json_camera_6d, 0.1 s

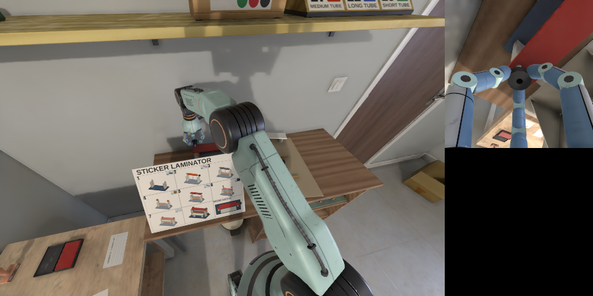R -147 -36 781, 0 69 72, 32 69 -65, 24, tips 0 -20 146, 18 10 146, -17 10 146. Base. Camera 715, 0 -69 -72
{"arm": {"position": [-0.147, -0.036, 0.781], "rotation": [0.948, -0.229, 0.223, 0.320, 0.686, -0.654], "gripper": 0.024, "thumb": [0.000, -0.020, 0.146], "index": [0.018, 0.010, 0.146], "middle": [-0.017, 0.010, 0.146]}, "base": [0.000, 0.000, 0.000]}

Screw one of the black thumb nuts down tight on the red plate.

{"arm": {"position": [-0.148, -0.037, 0.781], "rotation": [0.947, -0.225, 0.228, 0.320, 0.687, -0.653], "gripper": 0.009, "thumb": [0.000, -0.005, 0.139], "index": [-0.003, -0.002, 0.134], "middle": [0.002, 0.001, 0.136]}, "base": [0.000, 0.000, 0.000]}
